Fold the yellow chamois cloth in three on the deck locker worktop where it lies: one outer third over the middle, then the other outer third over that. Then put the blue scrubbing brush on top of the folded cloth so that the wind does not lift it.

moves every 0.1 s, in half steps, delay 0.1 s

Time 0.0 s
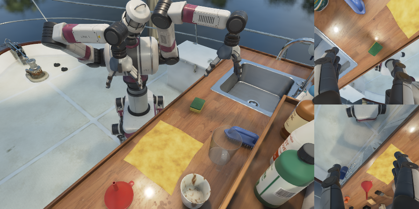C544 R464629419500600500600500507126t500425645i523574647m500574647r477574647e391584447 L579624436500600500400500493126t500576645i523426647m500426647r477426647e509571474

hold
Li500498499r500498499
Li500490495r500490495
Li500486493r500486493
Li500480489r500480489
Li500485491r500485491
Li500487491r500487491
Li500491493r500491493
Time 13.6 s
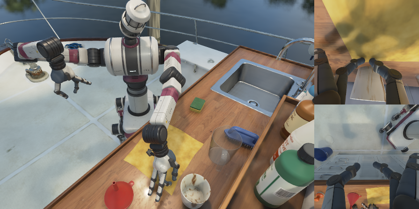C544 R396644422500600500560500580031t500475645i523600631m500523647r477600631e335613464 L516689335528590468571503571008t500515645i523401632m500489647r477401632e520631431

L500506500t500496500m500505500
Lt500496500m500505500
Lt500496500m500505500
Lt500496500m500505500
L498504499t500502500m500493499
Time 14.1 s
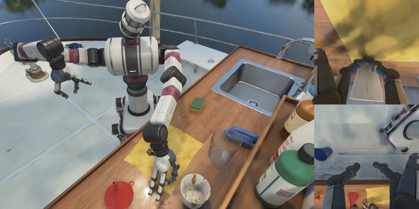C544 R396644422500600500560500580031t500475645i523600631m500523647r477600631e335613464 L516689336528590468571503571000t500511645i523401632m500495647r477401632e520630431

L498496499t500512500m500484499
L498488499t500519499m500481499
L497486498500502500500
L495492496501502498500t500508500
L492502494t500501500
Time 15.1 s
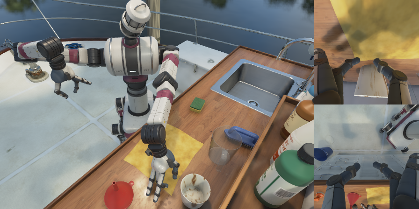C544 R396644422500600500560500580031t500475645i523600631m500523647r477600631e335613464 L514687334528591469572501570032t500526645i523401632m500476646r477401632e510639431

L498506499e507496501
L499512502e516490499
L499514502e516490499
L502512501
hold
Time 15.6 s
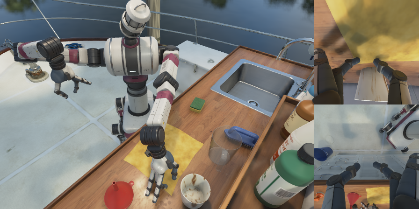C544 R396644422500600500560500580031t500475645i523600631m500523647r477600631e335613464 L514689334529591469573501569032t500526644i523401632m500476646r477401632e512638431

Lt500500501
Lt500499500i500497497m500503499r500497497
Lt500496499i500499499m500508498r500499499
Lt500493499i500502502m500512497r500502502
L501506498t500486496i500503502m500521493r500503502
L502506501t500479492i500504503m500528487r500504503
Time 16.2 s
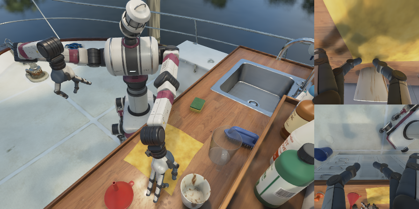C544 R396644422500600500560500580031t500475645i523600631m500523647r477600631e335613464 L514689335529591469572500569023t500523644i523403634m500483645r477403634e513637431

L503504502t500479492i500505504m500524488r500505504
L505502504t500484494i500507505m500516492r500507505
L505500504t500486495
L506502505t500486494i500504503m500516492r500503502
L506502505t500485494i500504503m500517492r500503502
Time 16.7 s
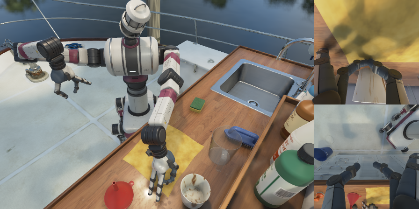C544 R396644422500600500560500580031t500475645i523600631m500523647r477600631e335613464 L515690335529591469573501569000t500510641i523408638m500498639r477410640e518633431

L506502505t500485493m500518491
Lt500485493i500503502m500519490
Lt500484492m500520489
hold
hold
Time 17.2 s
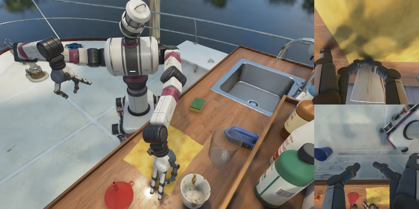C544 R396644422500600500560500580031t500475645i523600631m500523647r477600631e335613464 L516689336528591469573501569000t500510642i523410639m500498641r477413641e521630431

L500500500500500500500t500483492
hold
hold
L500502500m500521488
Lt500483491
hold
Lt500482491
Lm500522487
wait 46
L500494500t500485492i500502501m500519489r500498499
L498486499t500498497i500495496m500503498r500493495
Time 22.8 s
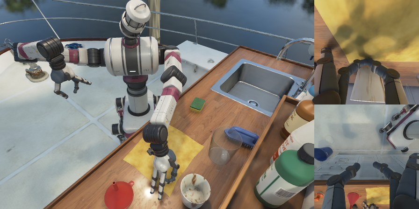C544 R396644422500600500560500580031t500475645i523600631m500523647r477600631e335613464 L516689336528591468573502569000t500509643i523412640m500498642r477413641e521630431

L495488496501504498500t500513501i500488491m500483504r500489492
L491494493500508497500t500518502i500487490m500476505r500492494
L487500490500510497500r500493494
L486502489500510497500i500495496r500496496
L483502489500510497500r500494495
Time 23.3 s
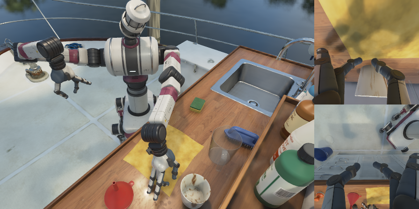C544 R396644422500600500560500580031t500475645i523600631m500523647r477600631e335613464 L514687335528590467576500565027t500523645i523405636m500479646r477404635e518631431

L485500491500510497500
L488500493501508498500i500496497r500496497e456540501
L494502495501506498500i500496497e455544503
L494504498i500496496e473526502
Li500496497e494506501
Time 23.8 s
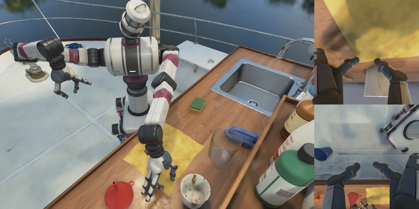C544 R396644422500600500560500580031t500475645i523600631m500523647r477600631e335613464 L511687333527590466581499559036t500528645i523401632m500474647r477397629e508639431

L500506500i500496496
L501512498e511496499
L498516499i500498498e507500501
L501512498e496510502
hold
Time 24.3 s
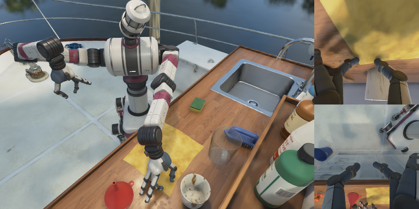C544 R396644422500600500560500580031t500475645i523600631m500523647r477600631e335613464 L510689332527590465581499559036t500528645i523397629m500475646r477397629e509640431

Lm500499500
Lt500501500
hold
Lt500496500m500503501
L503510500e520486498
L506510502t500495500m500504500e538468497
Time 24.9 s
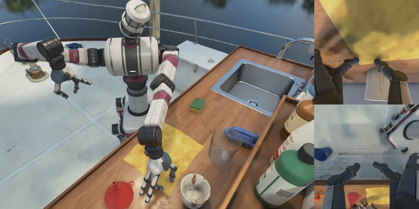C544 R396644422500600500560500580031t500475645i523600631m500523647r477600631e335613464 L511689333527590465581499559036t500527645i523397629m500474646r477397629e508641431

L509510505t500495500m500505500e537468498
L511510506t500495500e528476499
L508510506t500496500e523482500
L508510506t500496500m500504500
L508510506t500496500m500504500
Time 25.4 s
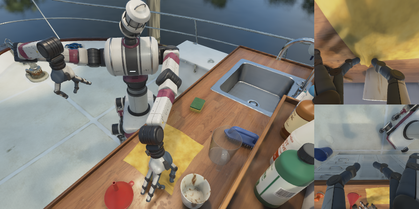C544 R396644422500600500560500580031t500475645i523600631m500523647r477600631e335613464 L512689333527590465581499559025t500520644i523397629m500477646r477397629e517632431

L508510506t500496500
L509510505t500497501
Lt500497501m500504501
L505510504t500497501
Lt500496500m500505500
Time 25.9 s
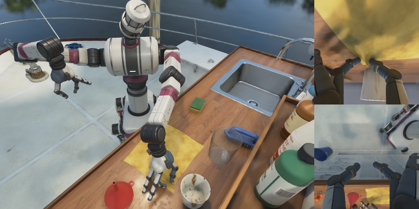C544 R396644422500600500560500580031t500475645i523600631m500523647r477600631e335613464 L513689334527590465581499559018t500514644i523397629m500478646r477397629e519630431

L504510501t500495500m500506500
Lt500495500
Lt500495500m500506500
Lt500495500m500506500
Lt500495500m500506500
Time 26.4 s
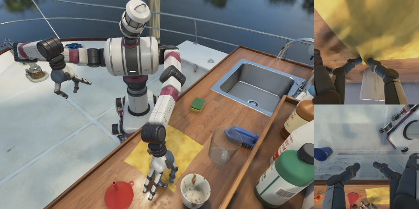C544 R396644422500600500560500580031t500475645i523600631m500523647r477600631e335613464 L514689335527590465581499559010t500510645i523397629m500482647r477397629e520630431

Lt500495500m500506500
Lt500495500m500506500
Lt500495500m500506500
Lm500507499
L498510499m500508499
L498508499t500493497i500501501m500509496
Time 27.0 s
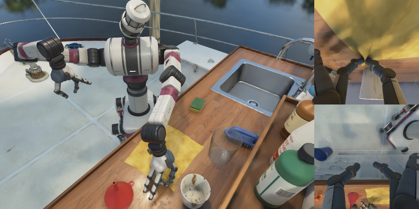C544 R396644422500600500560500580031t500475645i523600631m500523647r477600631e335613464 L514688335527590465581498559000t500506647i523397629m500488648r477397629e519630431

L498506499t500484492i500505504m500523489r500503502
L498502499t500476486i500506505m500534479r500506505
L505486506t500474484i500506505m500538476r500508507
L509468517i500506505r500506505
L516452525t500476486i500506505m500535479r500505503
L515450529t500481490i500507505m500528485r500505503
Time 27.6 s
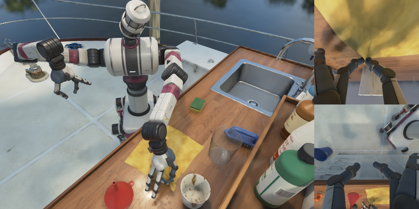C544 R396644422500600500560500580031t500475645i523600631m500523647r477600631e335613464 L515685336527590465581498559000t500506646i523404634m500489648r477406636e523624432

L518452529t500483492i500507504m500525488r500504502
L520456530t500486493i500507504m500521490
L529470540i500507504
L536488548i500507504
L537512544i500507504e556470526
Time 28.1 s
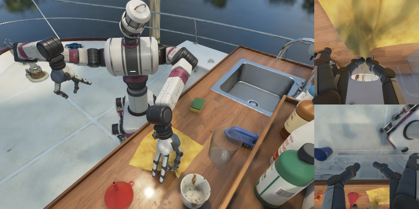C544 R396644422500600500560500580031t500475645i523600631m500523647r477600631e335613464 L520673345527590465581498559000t500506646i523414641m500489648r477416643e533608439

L533532533
L529544525i500503501
L527544521
L522542520i500502500
L521538516
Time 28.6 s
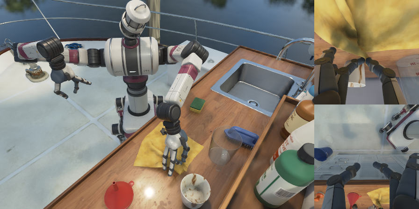C544 R396644422500600500560500580031t500475645i523600631m500523647r477600631e335613464 L529681354527590465581499559000t500506646i523421645m500489648r477417643e544604443

L513524510
hold
hold
hold
hold
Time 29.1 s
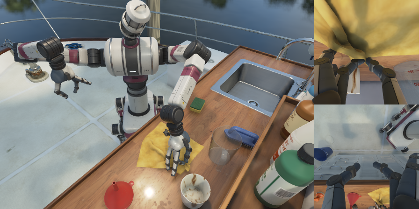C544 R396644422500600500560500580031t500475645i523600631m500523647r477600631e335613464 L531686356527590465581498559000t500506646i523423645m500489648r477417643e547604444

R500500500500542500500t500497501m500503500
R500500500500586500500
R500500500500606500500t500497500
R500502500500608500500 L500502500
R500502500500610500500e502492504
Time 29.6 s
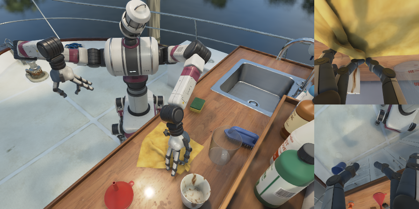C544 R396644422500600500595500532036t500472645i523600631m500526647r477600631e335611466 L531686356527590465581498559000t500506646i523423645m500489648r477417643e547604444

R500500500500612500500
R500500500500612500500
R500500500500610500500
R500500500501610498500
R502500497501606498500e504488505
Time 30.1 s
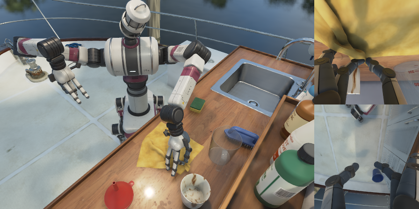C544 R396644422500600500577500436037t500472645i523600631m500526647r477600631e335607468 L531686356527590465581498559000t500506646i523423645m500489648r477417643e547604444

R517506488498578499500
R534514476498548499500
R549518467497534498500
R555520462497536498500
R557520463498538496500
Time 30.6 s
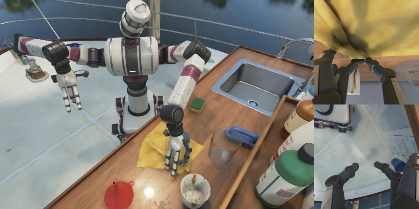C544 R404647416501600499528498404037t500472645i523600631m500526647r477600631e340603465 L531686356527590465581498559000t500506646i523423645m500489648r477417643e547604444

R557520463496538495500
R556520460495538496500e541488463
R556520460497538498500
R558522461497538498500
R557522463495538496500
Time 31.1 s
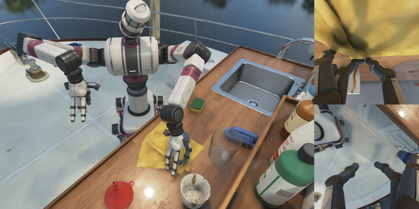C544 R419652406503600496493496400037t500472645i523600631m500526647r477600631e352598455 L531686356527590465581498559000t500506646i523423645m500489648r477417643e547604444

R557520463496538495500
R558520461496538495500
R558520461495538496500e553494470
R558520461495538496500e557498468
R556520460495538496500e555500472
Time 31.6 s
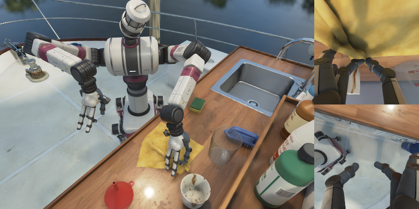C544 R435658396503600492458494409037t500472645i523600631m500526647r477600631e367594447 L531686356527590465581498559000t500506646i523423645m500489648r477417643e547604444

R555520462497538498500
R557520463497538498500
R558522461495538496500
R559520460495538496500
R555520462496538495500
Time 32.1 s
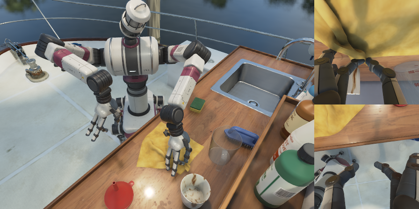C544 R450663385502599488429493430037t500472645i523600631m500526647r477600631e384594440 L531686356527590465581498559000t500506646i523423645m500489648r477417643e547604444

R558520461496538495500e564518479
R556520460497538498500e569522480
R556522460497538498500e572524482
R555522462495538496500e568524487
R552524462495538496500
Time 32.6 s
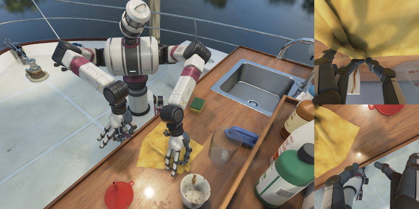C544 R465668374500599486408495460037t500472645i523600631m500526647r477600631e403599434 L531686356527590465581498559000t500506646i523423645m500489648r477417643e547604444

R552530459495538496500
R549530457492536497500
R545530461489532494500
R541532461488530493500
R537538458489530494500
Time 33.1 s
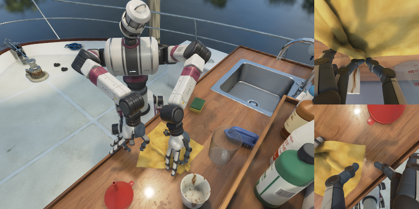C544 R478676364499598480400497492037t500472645i523600631m500526647r477600631e422609431 L531686356527590465581498559000t500506646i523423645m500489648r477417643e547604444

R533536460489526494500
R526528470491522495500
R515514484495512496500
R505506494497504498500
hold
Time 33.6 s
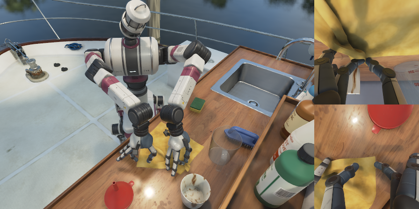C544 R485683356499597475401502511037t500472645i523600631m500526647r477600631e434620431 L531686356527590465581498559000t500506646i523423645m500489648r477417643e547604444

hold
R500512497
R500524497500500503500
R500530497
R501528498
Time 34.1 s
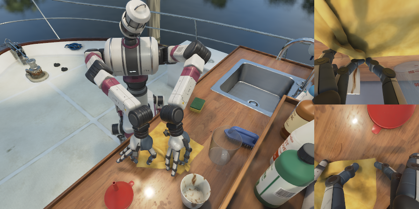C544 R485687355498597474401501511037t500472645i523600631m500526647r477600631e435623431 L531686356527590466581498559000t500506646i523423645m500489648r477417643e547604444

R501518498e493526492
Re486528489
Re484528488
Re484528488
Re486530489
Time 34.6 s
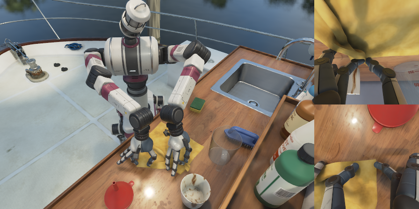C544 R485689355498597474401501511036t500472645i523600631m500526646r477600631e433627429 L531686356527590465581498559000t500506646i523423645m500489648r477417643e546604444

Re489530489
Rm500501501e490530490
Rm500502501e493532492
Rt500504501i500502498m500497501r500502498e496532495
R501506498t500504500m500496500
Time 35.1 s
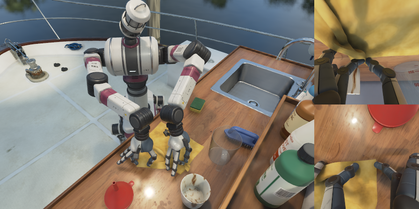C544 R485689355498597474401501511037t500472645i523600631m500526646r477600631e430635427 L531686356527590465581498559000t500506646i523423645m500489648r477417643e547604444

R504506498t500505500
R507506498t500506500m500495500
R507506498
R507506498t500505500m500496500
R507506498t500505500m500496500
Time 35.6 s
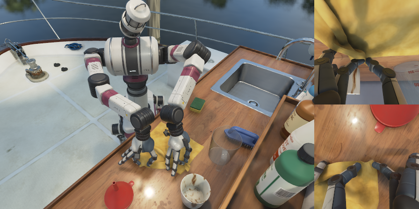C544 R486689355498597474401501511024t500478645i523600632m500520646r477600632e432637427 L531686356527590465581498559000t500506646i523423645m500489648r477417643e547604444

R507506498t500505500m500496500
R507506498t500504500
R505506496t500504500m500496500
R504506498t500504501
Rt500504501m500496501
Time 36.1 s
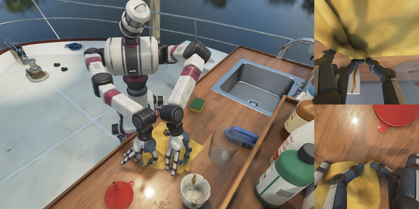C544 R488689355498597474401501511014t500484644i523600632m500516646r477600632e436637429 L531686356527590465581498559000t500506646i523423645m500489648r477417643e547604444

Rt500504500
Rt500505500m500495500
Rt500506500m500494500
Rm500498499
Rt500507499
Rt500507497m500490496
Rt500515493i500500499m500478490r500500499
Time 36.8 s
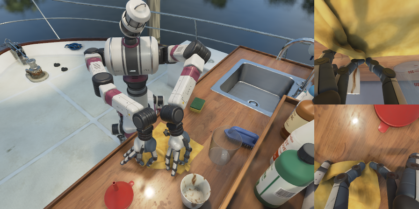C544 R489688355498597474401501511008t500488646i523600632m500514647r477600632e436637429 L531686356527590465581498559000t500506646i523423645m500489648r477417643e547604444

Rt500521488i500497503m500468483r500497503
Rt500521488i500494504m500469482r500494504
Ri500494504m500470482r500494504
Ri500494504r500494504
R498504499i500493504r500493504 L496496492499500502500
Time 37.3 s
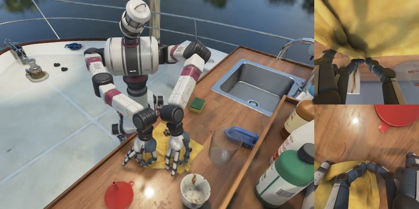C544 R489689355498597474401501511000t500492644i523592637m500509645r477592637e436637429 L531686356527590465581498559000t500506646i523423645m500489648r477417643e547604444

Ri500493504r500493504 L491492483498500506500
R498502499i500493504r500493504 L486488476498500509500
Ri500493504r500493504 L485486473497500510500
R497494500i500493504r500493504 L485486473497500510500
R495484504 L485488473495502509500e503518492
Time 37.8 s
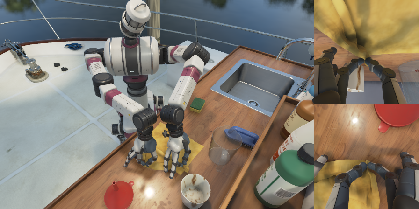C544 R488689355498597474401501511000t500492644i523582643m500509645r477583643e436637429 L528683351521591464581505559000t500506646i523423645m500489648r477417643e546607442

R492474507500498500500 L485488473495502509500
R490472510497496500500t500515492i500498501m500478488r500498501 L484490475497500510500
R489472511496492499500t500509496m500486495 L482490474497500510500
R487474513496488499500 L481490473497500510500
R489472514496486499500 L479492471499500512500
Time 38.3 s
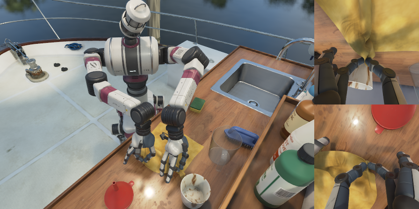C544 R486683356499596472400501508000t500491644i523578645m500509645r477578645e429633426 L524680345513591461580513558000t500506646i523423645m500489648r477417643e545610440

R489472514493484499500m500486494 L479492471499500512500
R489474514493484499500t500510495 L479492471499500512500
R488474516493486499500 L478492470496500512500
R489474514494486498500 L479494471496500512500
R487474513494486498500 L481492473497500510500
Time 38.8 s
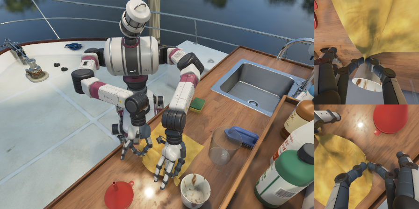C544 R484675360503594466400502494000t500491645i523578645m500509646r477578645e415627424 L519677337504592460578522558000t500506646i523423645m500489648r477417643e539617436

R490482510496488499500 L486496482499500507500
R496492505 L493498492
L500500497
hold
hold
